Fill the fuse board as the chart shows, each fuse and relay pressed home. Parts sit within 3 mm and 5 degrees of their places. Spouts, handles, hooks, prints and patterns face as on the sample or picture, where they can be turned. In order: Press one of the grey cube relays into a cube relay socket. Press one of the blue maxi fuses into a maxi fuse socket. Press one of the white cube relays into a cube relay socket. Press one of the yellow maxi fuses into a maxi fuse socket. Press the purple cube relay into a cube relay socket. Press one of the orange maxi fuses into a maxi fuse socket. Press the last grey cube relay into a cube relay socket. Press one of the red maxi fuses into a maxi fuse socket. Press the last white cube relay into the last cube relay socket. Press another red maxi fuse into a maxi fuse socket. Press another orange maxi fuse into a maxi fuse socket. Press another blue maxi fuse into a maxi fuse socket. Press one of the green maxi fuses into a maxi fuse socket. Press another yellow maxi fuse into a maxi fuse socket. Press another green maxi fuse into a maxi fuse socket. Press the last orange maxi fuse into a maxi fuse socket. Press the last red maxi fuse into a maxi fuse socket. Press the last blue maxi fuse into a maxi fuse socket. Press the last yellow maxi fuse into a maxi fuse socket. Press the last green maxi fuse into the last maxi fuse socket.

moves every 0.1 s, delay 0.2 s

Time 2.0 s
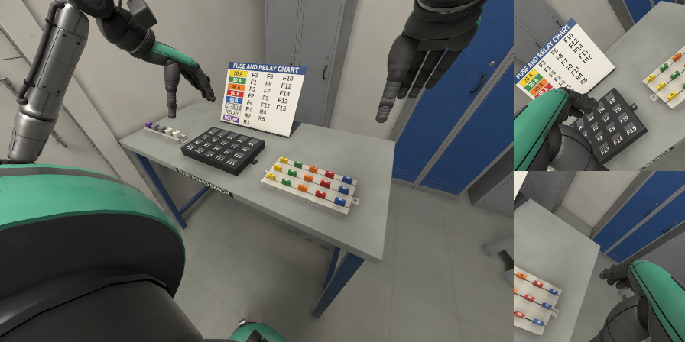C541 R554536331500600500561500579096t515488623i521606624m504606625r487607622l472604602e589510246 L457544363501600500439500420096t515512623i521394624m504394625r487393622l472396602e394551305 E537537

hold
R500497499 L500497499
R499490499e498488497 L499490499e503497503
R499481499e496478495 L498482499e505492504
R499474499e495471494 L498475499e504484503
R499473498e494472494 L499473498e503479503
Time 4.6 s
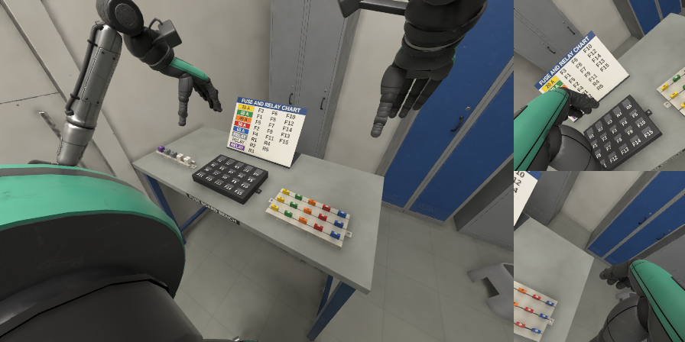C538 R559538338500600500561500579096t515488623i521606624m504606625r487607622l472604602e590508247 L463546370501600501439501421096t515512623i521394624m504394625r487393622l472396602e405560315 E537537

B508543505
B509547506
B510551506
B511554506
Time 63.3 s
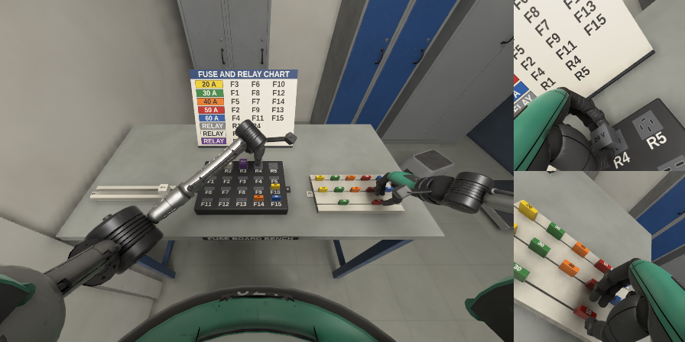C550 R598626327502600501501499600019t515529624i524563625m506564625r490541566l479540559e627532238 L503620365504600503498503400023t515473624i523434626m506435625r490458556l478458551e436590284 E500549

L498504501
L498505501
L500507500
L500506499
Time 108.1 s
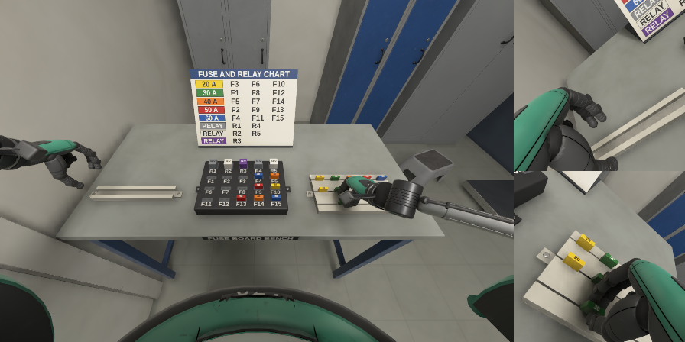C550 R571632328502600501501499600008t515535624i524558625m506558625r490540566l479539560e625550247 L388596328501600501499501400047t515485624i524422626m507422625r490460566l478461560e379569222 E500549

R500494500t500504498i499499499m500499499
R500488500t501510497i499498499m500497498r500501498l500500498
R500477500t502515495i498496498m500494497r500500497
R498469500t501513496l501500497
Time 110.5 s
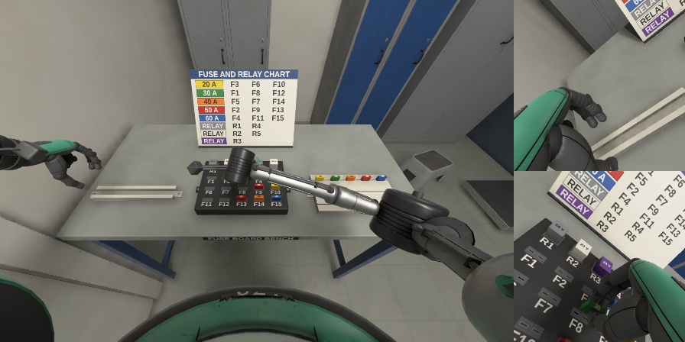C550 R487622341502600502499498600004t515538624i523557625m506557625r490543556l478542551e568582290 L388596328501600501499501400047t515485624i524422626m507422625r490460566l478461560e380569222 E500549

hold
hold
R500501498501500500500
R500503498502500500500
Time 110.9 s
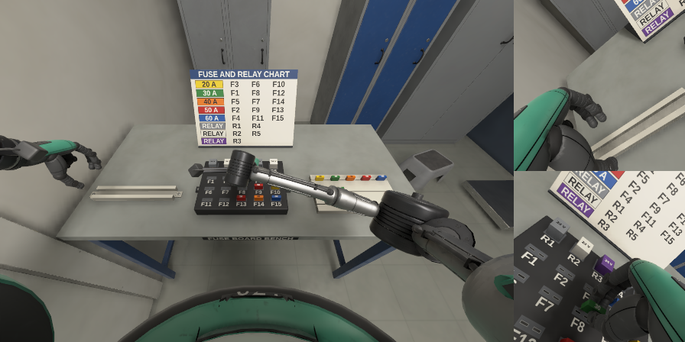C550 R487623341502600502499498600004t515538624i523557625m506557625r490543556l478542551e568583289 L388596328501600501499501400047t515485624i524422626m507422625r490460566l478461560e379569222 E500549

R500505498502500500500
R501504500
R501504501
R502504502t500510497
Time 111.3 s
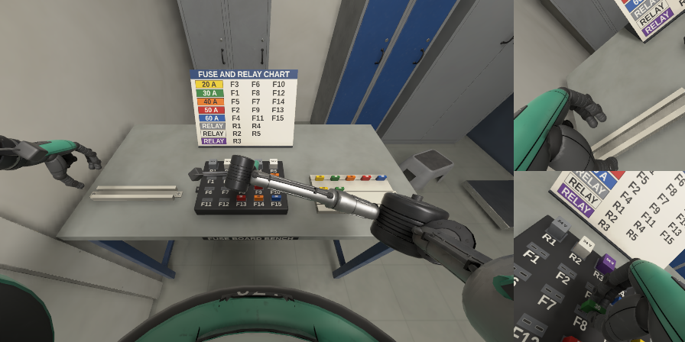C550 R487624340502600504499496600004t515538624i523557625m506557625r490543556l478542551e568584289 L388596328501600501499501400047t515485624i524422626m507422625r490460566l478461560e379569222 E500549

R501506501
R500507500
R500506499
hold
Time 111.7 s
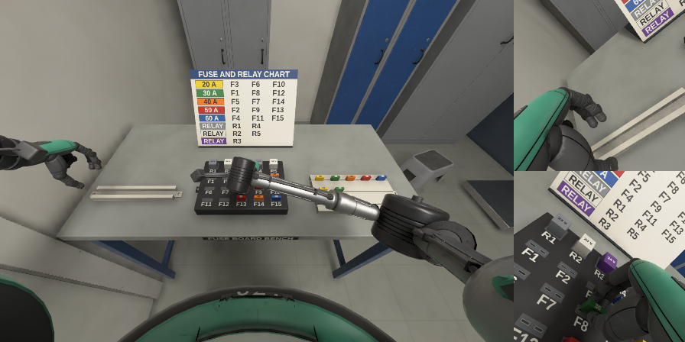C550 R487626341502600504499496600004t515537624i523557625m506557625r490543556l478542551e568584288 L388596328501600501499501400047t515485624i524422626m507422625r490460566l478461560e379569222 E500549

hold
R500507499t501514495i499493497m500493496
R501510499t502523490i498488495m499488494r500500501
R501513499t503528487i498486494m499487493
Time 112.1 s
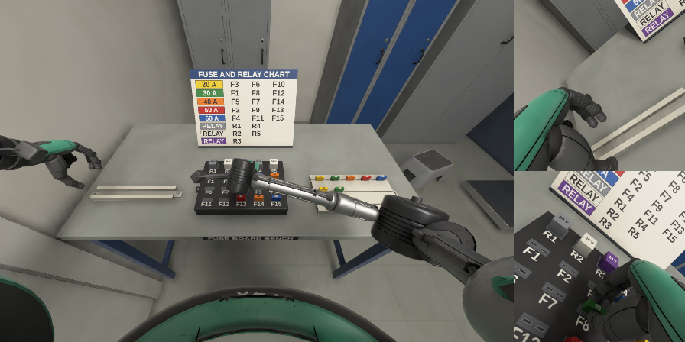C550 R487627341502600505499495600004t515537624i523557625m506557625r490543556l478542551e568584288 L388596328501600501499501400047t515485624i524422626m507422625r490460566l478461560e379569222 E500549

R501515499t503528487
R501515499t504529487r500500499
Rm500487494
R501507500
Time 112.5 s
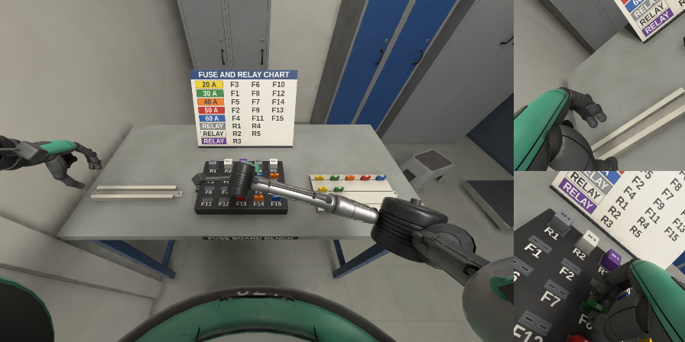C550 R487629341502600505499495600003t514538624i524556625m505556624r490543557l478542551e568585288 L388596328501600501499501400047t515485624i524422626m507422625r490460566l478461560e379569223 E500549

R500502500
R500500500e501497503
R499498500
R499498500
hold
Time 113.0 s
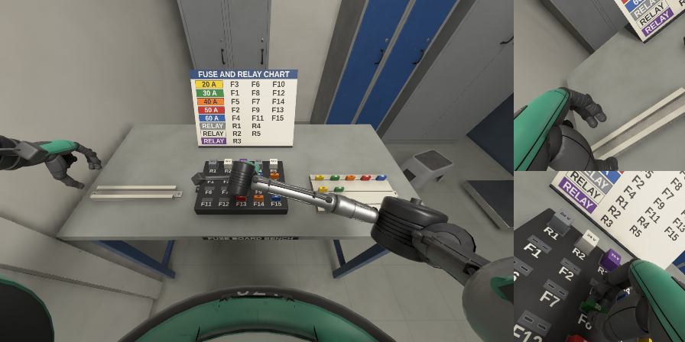C550 R487628340502600504499496600003t515538624i525556625m507556624r490543556l478542551e568585288 L388596328501600501499501400047t515485624i524422626m507422625r490460566l478461560e379569222 E500549

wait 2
Rt502522490i497490496m498489495
R499499500t501508498i499497499m499496499
Rt500499500i500501500m500501500
R500497500t500499500i501501500m501501500
R501492500t500499500i500502500m501502500
R504485500t500498500i500502500m501502500
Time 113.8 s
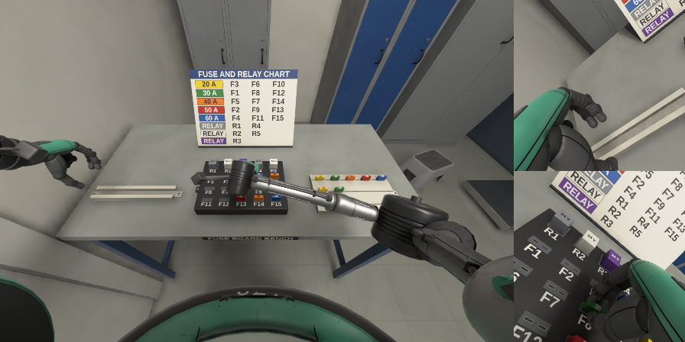C550 R487628340502600504499496600005t515537624i525557625m506557625r490543556l478542551e568584288 L388596328501600501499501400047t515485624i524422626m507422625r490460566l478461560e379569222 E500549

R514481500t500495500i500505500m500505500r500499501l500499501
R526482500t500494500i500504500r500497503l500500503
R538489500t500496500i499503500r500498506l500499504
R546496500r500499504l501497504e542491487
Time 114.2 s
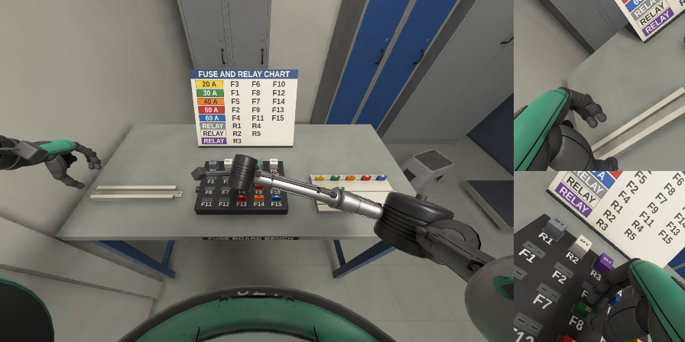C550 R490623340502600504499496600011t515534624i525560625m507560625r490542556l478542551e571583289 L388596328501600501499501400047t515485624i524422626m507422625r490460566l478461560e380569222 E500549

R549500500499500500500r500500503l501498505e544489484
R549501500r500500502e542488481
R549501500499501500500m499501500r500500502e540487479
R549500500499501500500r500500502l500500502e538484477
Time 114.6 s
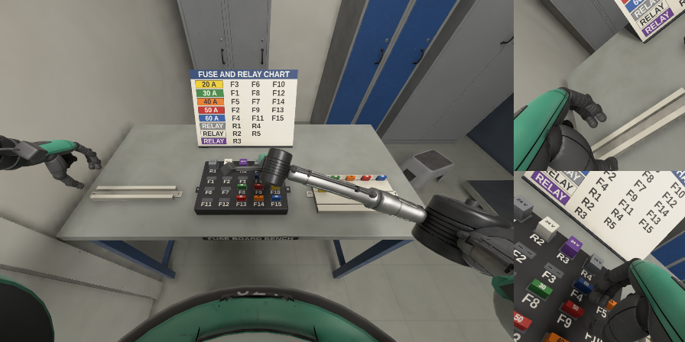C550 R508620340502600504499496600018t515530624i524563625m507563625r490540561l479539556e587579283 L388596328501600501499501400047t515485624i524422626m507422625r490460566l478461560e379569222 E500549

R549501500r500500502e536482475
R549502500r500500502e534479474
R549504500499501500500r500500502e531478474
R548506500e527478475
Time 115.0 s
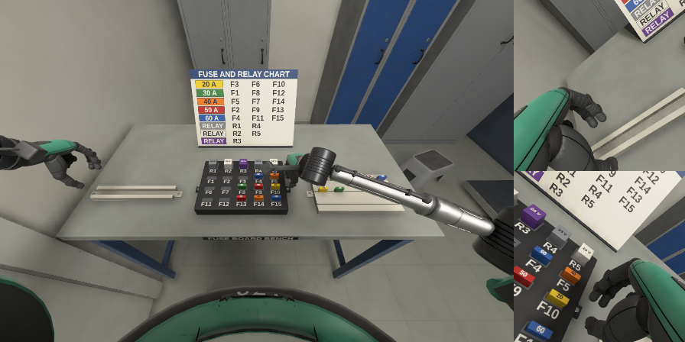C550 R529620340502600503500497600019t515530624i524563625m506564625r490540564l478539559e604573273 L388596328501600501499501400047t515485624i524422626m507422625r490460566l478461560e379569222 E500549

R541509501
R533511501
R523510501499501500500
R514508500
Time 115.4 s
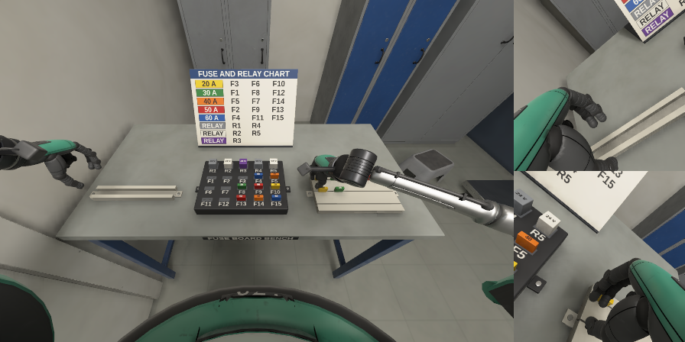C550 R549622340502600502501498600019t515530624i524563625m506564625r490540566l478539560e616563263 L388596327501600501499501400047t515485624i524422626m507422625r490460566l478461560e379569222 E500549

R507505500
hold
hold
hold
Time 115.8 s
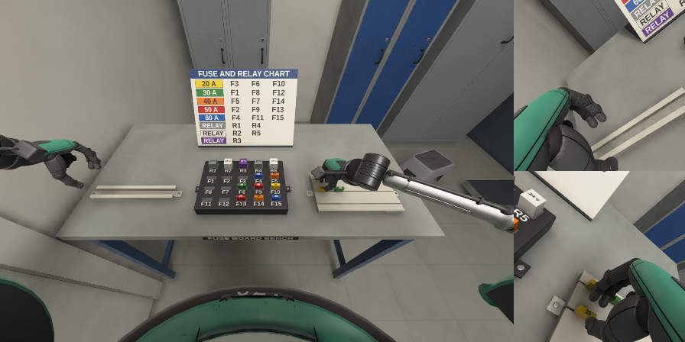C550 R556626340502600501501499600019t515530624i524563625m506564625r490540566l478539560e618561259 L388596327501600501499501400047t515485624i524422626m507422625r490460566l478461560e379569222 E500549

R500504500
R500509500
R500511499
R500510499499500500500t500503500i500498500m500497500
R500508500t500505500i500496500m500495500
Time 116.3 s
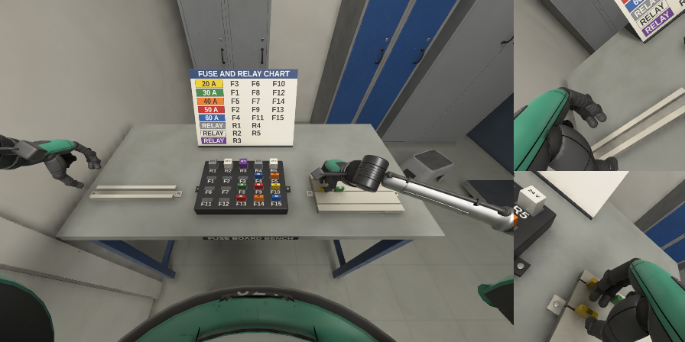C550 R557628340502600501501499600019t515530624i524563625m506564625r490540566l478539560e618562259 L388596328501600501499501400047t515485624i524422626m507422625r490460566l478461560e379569222 E500549

R500505500t500505500
R500503500t500505500i500496500m500495500
Rt500504500i500496500m500495500
Rt500504500i500496500m500495500
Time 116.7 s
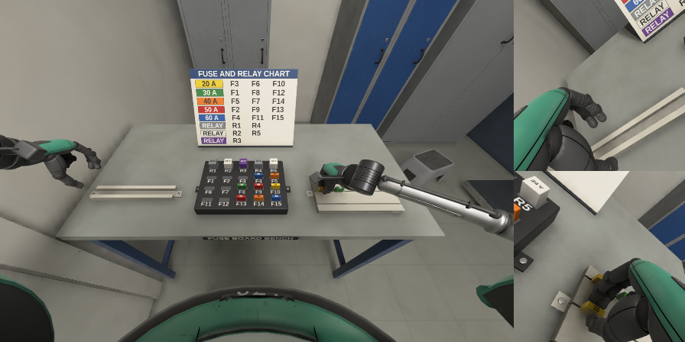C550 R557632340502600500501500600011t515534624i524560625m506560625r490540566l478539560e617563259 L388596327501600501499501400047t515485624i524422626m507422625r490460566l478461560e379569222 E500549

R500499500t500499500m500500499
R500495500t501506498i499499499m500498498
R500488500t501511496i499497498m500496497r500500497l501500497
R500478500t502515495i499496498m500494498
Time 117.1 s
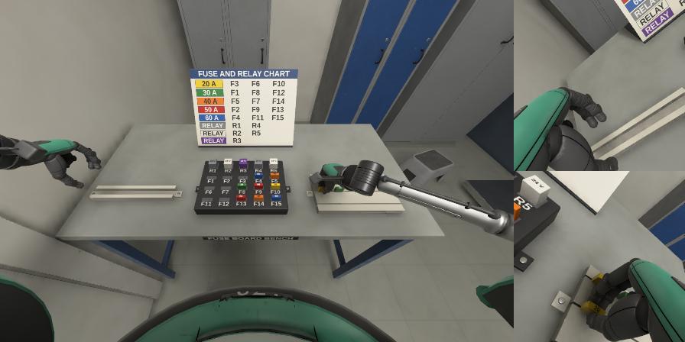C550 R557632340502600500501500600007t515535625i524557626m506557626r490540566l478539560e617563259 L388596328501600501499501400047t515485624i524422626m507422625r490460566l478461560e379569222 E500549

R498470500t501513496i499494498r500500497
R485469502t501512496r500500497l501500497
R470473505r500500497
R457484507500499500500m499493497r500500497e478517529
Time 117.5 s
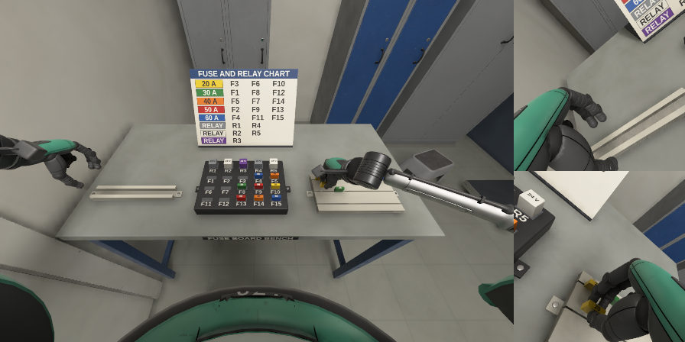C550 R556623340502600500502499600005t515538624i524557625m506557625r490540563l479539557e618560259 L388596327501600501499501400047t515485624i524422626m507422625r490460566l478461560e379569222 E500549

R450494508r500500497l500500498e471521533
R447500508e465523533
R447500508501500500500m500494497r500501498l500500498e462521532
R448499508
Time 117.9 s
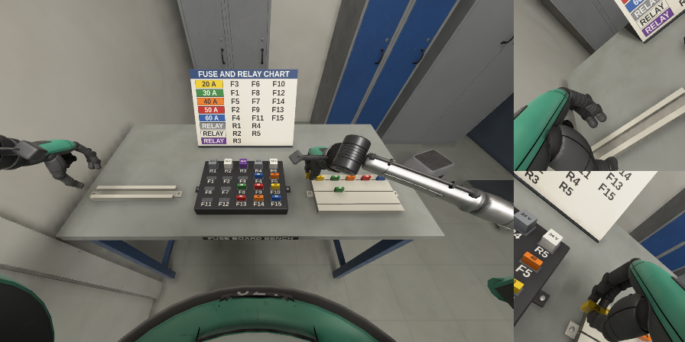C550 R540616343502600500501499600004t515538624i524557625m506557625r491540560l479539554e610567270 L388596328501600501499501400047t515485624i524422626m507422625r490460566l478461560e379569222 E500549

R448500508
R448499508r499501499l500501499
R448500508
R448499508501499500500e455503521
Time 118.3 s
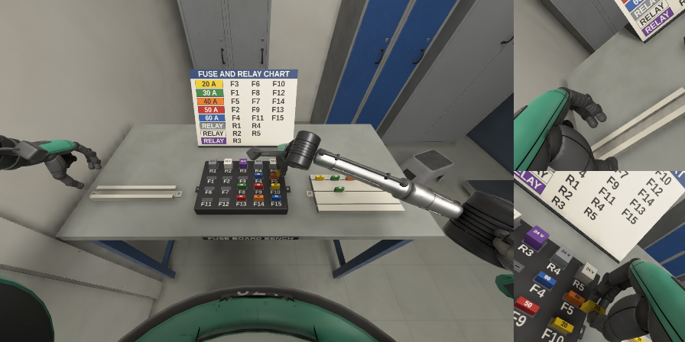C550 R517616347502600501501499600004t515538624i524557625m506557625r491541558l479539553e592575283 L388596328501600501499501400047t515485624i524422626m507422625r490460566l478461560e379569222 E500549

R450501508r500501499l500501499
R461507506
R474515504
R487515502501500501500
